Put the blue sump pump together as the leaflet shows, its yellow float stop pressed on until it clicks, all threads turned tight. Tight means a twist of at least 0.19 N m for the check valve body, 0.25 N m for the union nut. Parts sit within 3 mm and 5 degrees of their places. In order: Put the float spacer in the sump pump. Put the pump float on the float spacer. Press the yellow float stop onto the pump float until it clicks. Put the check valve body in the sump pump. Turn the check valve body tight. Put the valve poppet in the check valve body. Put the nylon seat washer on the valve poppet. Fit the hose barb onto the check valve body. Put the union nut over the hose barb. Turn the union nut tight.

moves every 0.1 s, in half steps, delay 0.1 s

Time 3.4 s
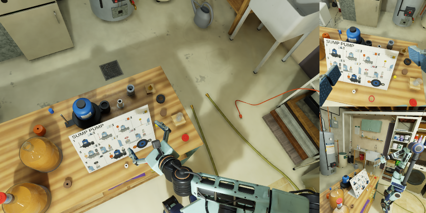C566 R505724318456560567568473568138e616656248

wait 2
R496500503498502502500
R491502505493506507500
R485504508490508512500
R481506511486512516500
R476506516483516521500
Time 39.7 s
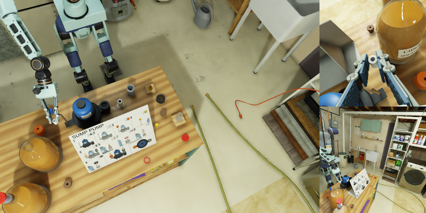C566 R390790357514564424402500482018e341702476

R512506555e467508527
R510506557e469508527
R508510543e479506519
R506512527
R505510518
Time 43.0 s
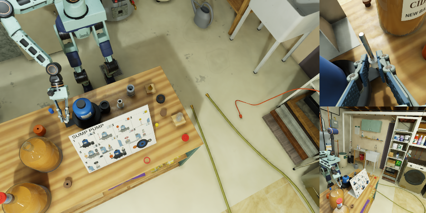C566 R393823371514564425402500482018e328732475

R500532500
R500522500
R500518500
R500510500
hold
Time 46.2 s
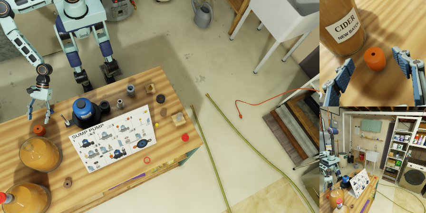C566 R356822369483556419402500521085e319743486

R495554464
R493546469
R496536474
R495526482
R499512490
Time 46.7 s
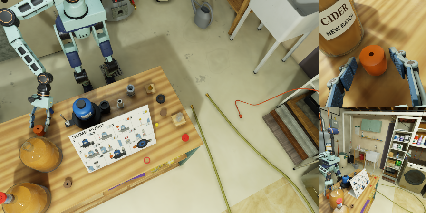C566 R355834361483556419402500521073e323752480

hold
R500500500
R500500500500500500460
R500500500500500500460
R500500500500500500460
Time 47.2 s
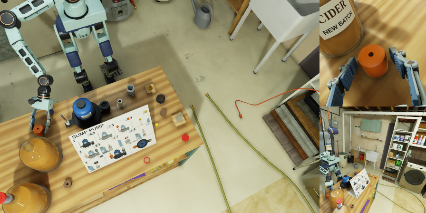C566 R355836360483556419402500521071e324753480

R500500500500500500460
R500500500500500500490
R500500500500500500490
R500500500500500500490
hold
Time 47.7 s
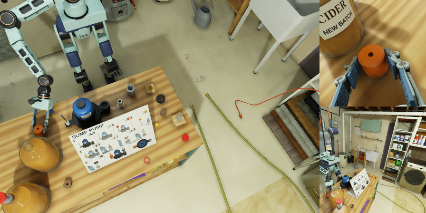C566 R355836360483556419402500521054e324753480

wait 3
R502476502e495488505
R508448503500498500500
R521430503500492500500
R537424503500484500500
R548422507500480500500
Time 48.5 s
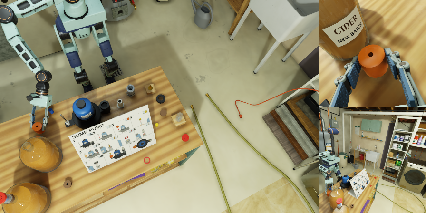C566 R358824360486556418401500517054e323747481

R554420508500478500500
R556420508500478500500
R556420508500478500500
R556420508500478500500
R554422508500478498500
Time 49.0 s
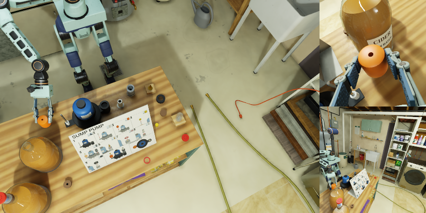C566 R373803363502556417400500497054e323727483

R548432507500480500500
R539446507500484500500
R529462504500490500500
R516478502500494500500
R506490499
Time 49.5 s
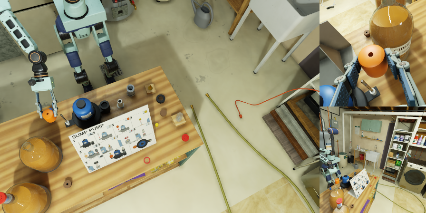C566 R383788364514556418401500483054e328710486

hold
hold
R500500500
R505500503
R525504521
R546508536
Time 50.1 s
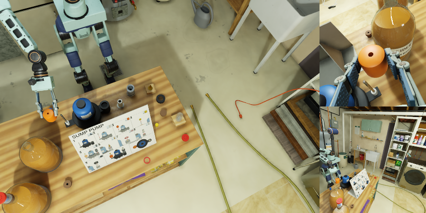C566 R384787364515556418402500482054e329708486

R543510532e491522495
R527510520
R511514508
R505514503
hold
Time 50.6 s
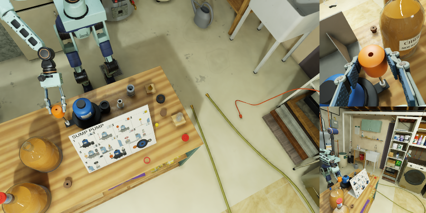C566 R392790371515556418402500482054e327713485

R500502500
hold
hold
hold
R500502500
R500504498
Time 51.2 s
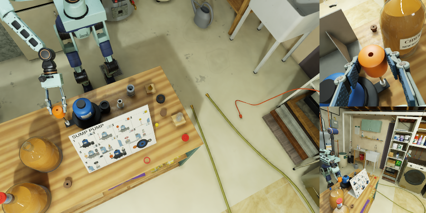C566 R393791371515556418402500482054e327714485

R500506498
R500508500
R500510500
R500510500
R500510500
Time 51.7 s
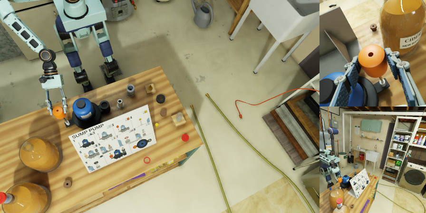C566 R393793371515556418402500482054e326715484

R500508502
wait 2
R500500500
hold
R500504500
R500528500
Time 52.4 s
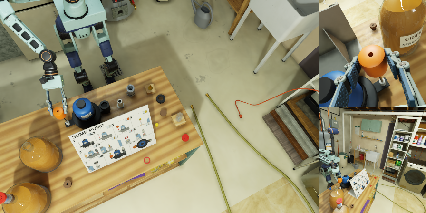C566 R393794371515556418402500482054e326717484

R500554500
R502568500
R500570500
R500568500
R500564500
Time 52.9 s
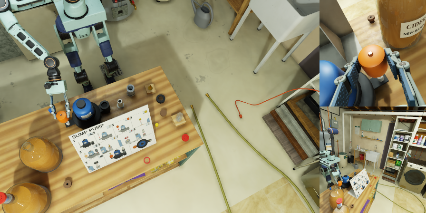C566 R393810371515556418402500482054e324730481

R502548500
R500532502
R500522502
R498518500
R500512500
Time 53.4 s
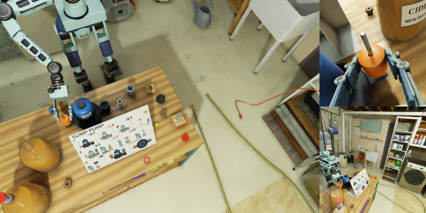C566 R393820371515556418402500482054e324741480

hold
hold
R500500500500500500512
hold
hold
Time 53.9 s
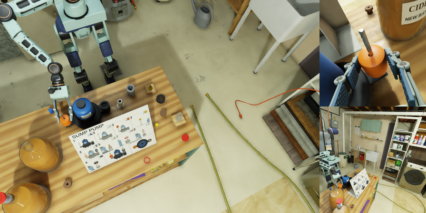C566 R393821371515556418402500482058e324743480

hold
hold
hold
R498476529500500500504
R496456559
R502458587
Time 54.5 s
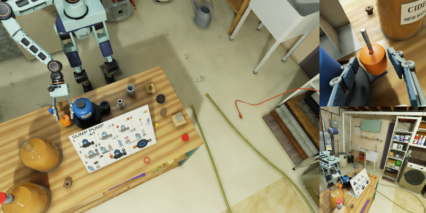C566 R393818375515556418402500482066e323741481

R510476600
R519490604502500500500
R527498603
R546500594
R568500579502500500497e507538481
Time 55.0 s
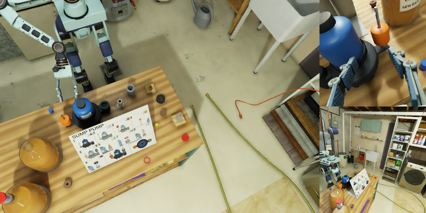C566 R397814402515556419402500482070e315737494

R589502558e530544441
R602502538502498500495e551544416
R610502521
R610500508502500500500
R609502503
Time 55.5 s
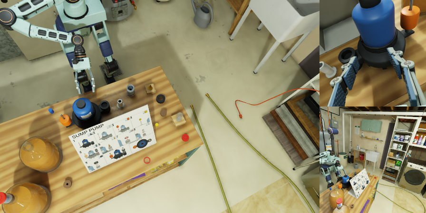C566 R423814413515557420402500481065e325748478

R611500498502500500496
R609500499
R609500499
R609500497
R609500497500500500497
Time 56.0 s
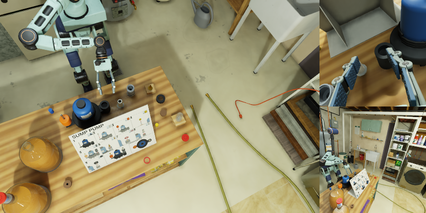C566 R453814413515558420402501482061e354757455

R606502495e608522466
R606502491e606522477
R607506483500498500500
R604510475502498500497
R602516467
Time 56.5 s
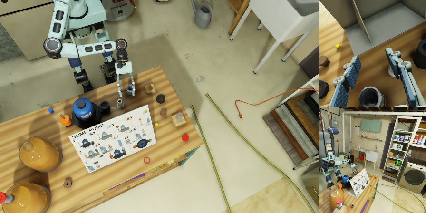C566 R482815410514559421402500482056e384763446

R599518460
R594524452500498500500
R587526445
R584530437
R577532434500498498500e569514518
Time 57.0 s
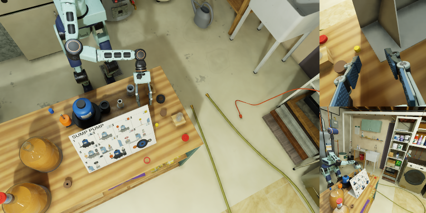C566 R508821397513560421401499483055e410764447

R566530436e566518521
R553526444500498498500
R537516460
R521508477
R508504487
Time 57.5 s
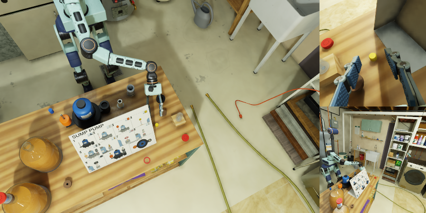C566 R523828384514561422401500483055e428767452

hold
hold
hold
R507530477500500500489
R510560458500500500488
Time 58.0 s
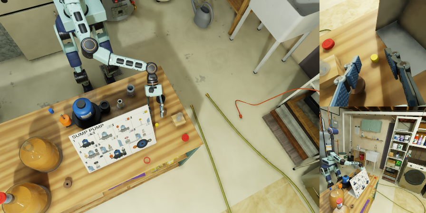C566 R524829382515560421402500482055e429767453

R510560460
R506542471
R502520484
hold
hold
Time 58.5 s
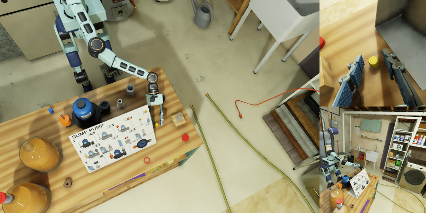C566 R526840374514560422402500482043e437772458

R500500500500498500460
R500500500500500500460
R500500500500500500460
R500500500500500500466
R500500498
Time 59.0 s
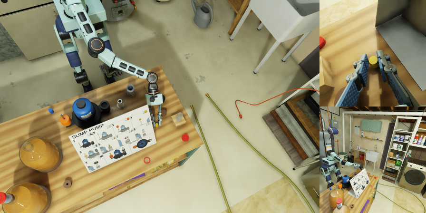C566 R526840374515560422402500482021e436772457

hold
hold
hold
R500472500
R502440498
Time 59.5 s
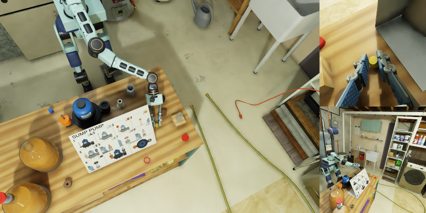C566 R526840374515560422402500482021e436772458

R503412492
R502400488500502500500
R504390487500504500500
R506388485500504500500
R506388485500504500500
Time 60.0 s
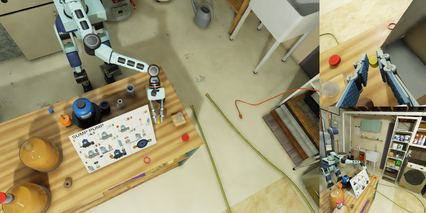C566 R526814371514560421401501483020e434760453

R506390483500504500500
R506390483500504500500
R506390485500504500500
R506388485
R504390485498504500500
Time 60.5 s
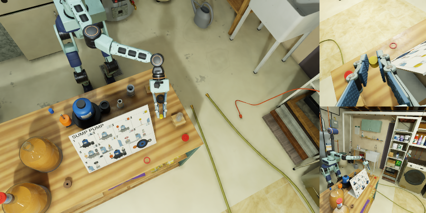C566 R528783367511560421401501487021e437744453

R504390485498504500500
R504390485500504500500
R500388484500504500500
R493390483498504500500
R477394483498504500500
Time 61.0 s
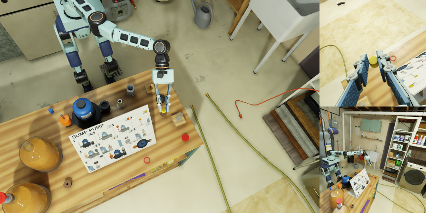C566 R528753363508561421401501490021e446729460

R459402482498504500500
R433416481498504500500e454466476
R411438482498504500500
R396462482500504500500
R389478488502504500500
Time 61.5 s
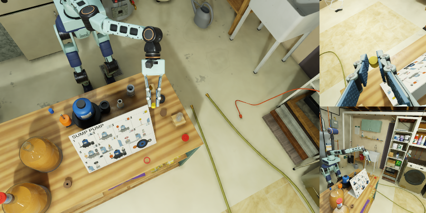C566 R512731359505559420400500494021e440718459

R388492492502504500500
R386500492502504500500
R385504490502504500500e393506475
R388504492502504500500
R386510494
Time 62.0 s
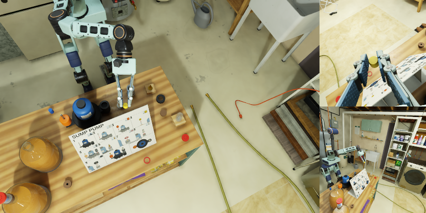C566 R481729356503560420400501497021e407716448

R386516496500504500500
R389528500502506500500e401520502
R395540503502506502500e408530505
R400554506
R407564511502504500500
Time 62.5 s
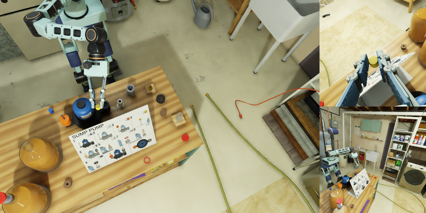C566 R452735356500559420400500500021e379721448

R415574516502504500500
R424582519502504500500
R432588520502504500500e430552522
R438590521502504500500e439554523
R441594523500504500500e447554524
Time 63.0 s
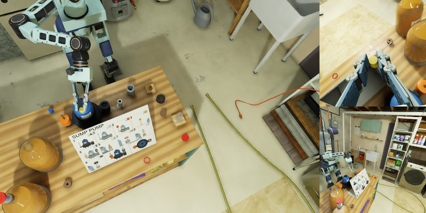C566 R430757361498560420400501503021e356732454

R441592523500504502500e447554528
R441592523502504500500
R443590522502504500500
R447584522
R456570518502502500500e466542531
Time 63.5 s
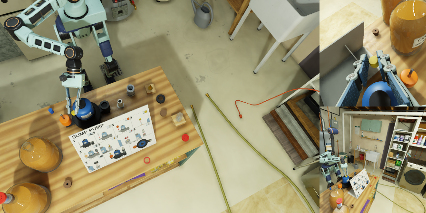C566 R414782367495560420400500507021e341747462

R467550513
R481530507
R492514503
hold
R500500500
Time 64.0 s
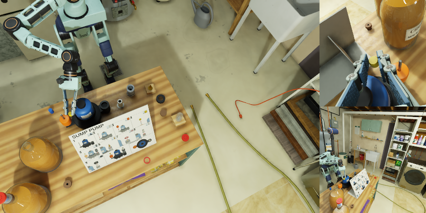C566 R408792370494560420400500507021e335754468

hold
R494500501
R468502503
R442504504
R438506505
R448508505
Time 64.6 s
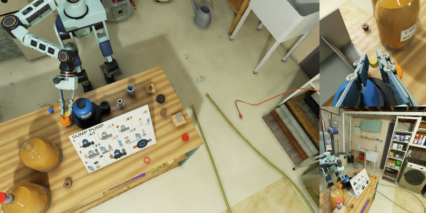C566 R402792370494560421400500507021e331754472

R466508503e483512523
R480508501e493512511
R492510499e497504505
R498510500e502506500
R500506500e504504497
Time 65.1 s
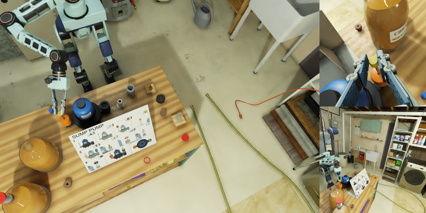C566 R393795371494561421400500507021e326755478

hold
R500500500
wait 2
R500502500
R500504502
R500506502
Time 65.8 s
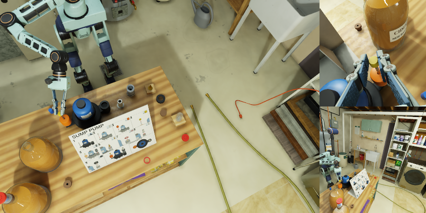C566 R393796371494561421400500507021e326756478

R500508500
R500510500
R500508500
R500508500
R500508500
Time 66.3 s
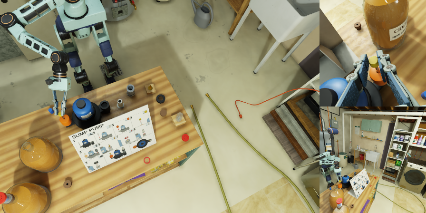C566 R393798371494560420400500507021e326757478

R500506500
hold
hold
hold
R500502500
R500506500
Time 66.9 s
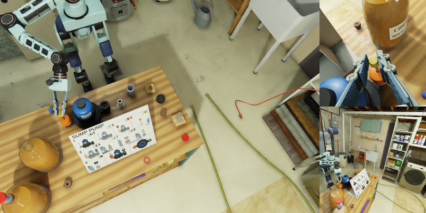C566 R393799371494561421400500507021e326758478

R500508500
R500508500
R500512500
R500516500
R500518500
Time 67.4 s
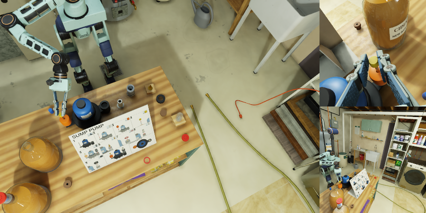C566 R393799371494559420400500507021e326758478

R500522500
R500526500
R500528500
R500502498502500500500
hold
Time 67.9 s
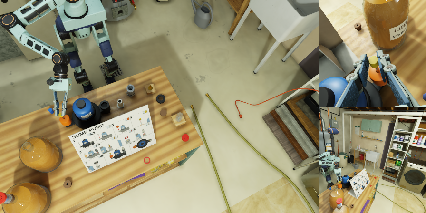C566 R393800371494558419400500507021e326759479

hold
hold
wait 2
R500498500504502499500
R500496500
R500494502
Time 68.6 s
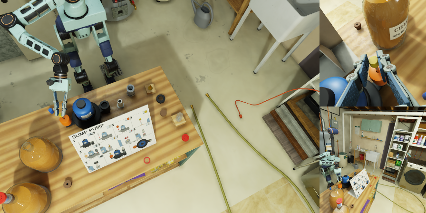C566 R393800371494560420400500508021e326758478

hold
hold
R500496502
R500498502498500500511
hold
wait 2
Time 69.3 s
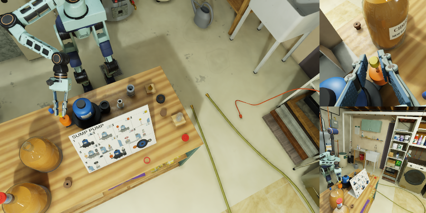C566 R393799371494560420400500508031e326758478

hold
hold
R503470520500500500504
R509434537500498500500
R520412544502494500500e491454505
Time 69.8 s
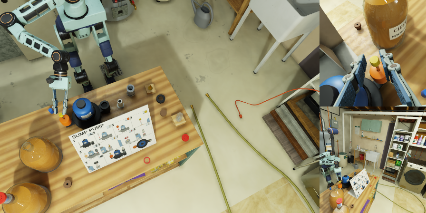C566 R394795374494560420400500508034e326756478

R532414538502490502509
R555432543502488502500
R578456553502486500517
R589480558502484500500e522488471
R594492561502484500519e531492465
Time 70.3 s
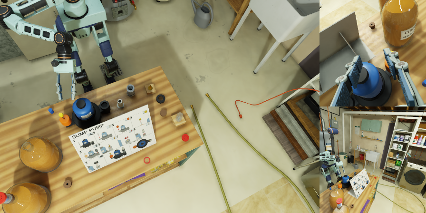C566 R408777387503561421400500497056e325744477

R592502562502486500500e537498460
R592510562502486500516
R589522558502486500500
R587530556502488502500e552508452
R585540557502486502500
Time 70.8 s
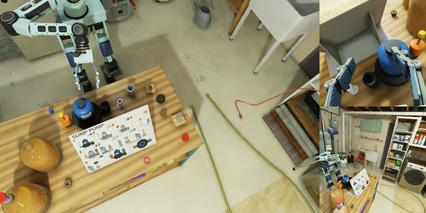C566 R433780403513562423401500484080e335743467

R585548557502484500500
R580552553502486500500e559528461
R578558553502486500500e562538465
R576564552502486500500
R574566550502486500500
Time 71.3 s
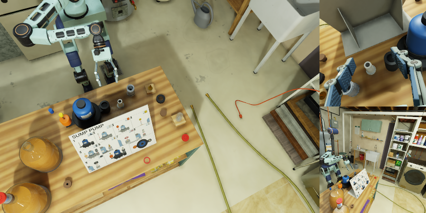C566 R455794418522563426404500471080e352750455

R574566550502486500500
R572564548502486500500
R565558545502486500500e561540485
R554550537502488500500e549536491
R538534527e533524493
